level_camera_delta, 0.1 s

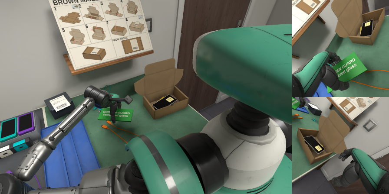R 306 478 737, -14 98 10, -83 -17 54, 66, tips 15 6 124, 24 87 126, 7 87 126, -10 40 66, -21 39 60. L -145 527 520, -1 100 3, -10 3 -99, 70, tips 15 -3 124, 21 -87 125, 4 -87 125, -12 -87 121, -28 -83 109. Base. Camera 1502, -1 64 77, 100 2 0

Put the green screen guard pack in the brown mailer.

R500500500500500500501t500500500i500500500m500500500r500499500l499500499 L549497536502474500485t500487500i500508500m500504500r500502500l500500500 B500500500
